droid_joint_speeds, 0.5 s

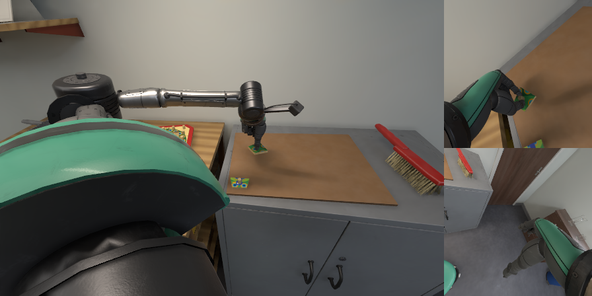R joints 109 96 -60 138 -82 94 -138, 320 -300 1205, -1 0 -100, 100 0 -1, 96, tips 15 -12 123, 21 106 124, 4 106 125, -13 107 122, -28 104 102. L joints 70 98 -72 123 53 -74 80, 410 469 990, -1 0 -100, -67 -74 1, 1, tips 15 -34 124, 16 -56 126, 7 -44 66, -10 -41 59, -22 -40 54. Torso joints 290. Base. Head 60 35. Camera 78 77 1360, 36 71 -60, 86 -50 -7

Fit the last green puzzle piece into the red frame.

[0.00, 0.00, 0.00, 0.00, 0.00, 0.00, 0.00, 0.00, 0.000, 0.000, 0.000, 0.000, 0.000, 0.000, 0.000, 0.000, 0.000, 0.000, 0.000, 0.000, 0.000, 0.000, 0.000, 0.01, 0.56, -0.19, -0.20, 0.31, 0.64, -0.66, 1.00, 0.000, 0.000, 0.000, 0.000, 0.000, 0.000, 0.000, 0.000, 0.000, 0.000, 0.000, 0.000, 0.000, 0.000, 0.000, -0.001, 0.000, 0.000, 0.000, 0.00, 0.00]
